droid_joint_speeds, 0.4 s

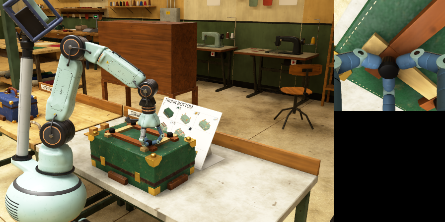R joints 55 2 116 11 56 -74, 218 -306 190, -1 0 -100, 97 23 -1, 22, tips 0 -20 132, 17 9 131, -16 8 132. Torso joints 160. Base. Camera -726 -1255 774, 71 63 -31, 66 -75 -1

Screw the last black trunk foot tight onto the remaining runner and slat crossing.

[0.00, 0.00, 0.01, 0.00, -0.01, -0.01, 0.95, 0.000, -0.027, 0.017, 0.038, 0.015, 0.028, -0.032, 0.022, 0.025, 0.000, 0.000, 0.000, 0.000]
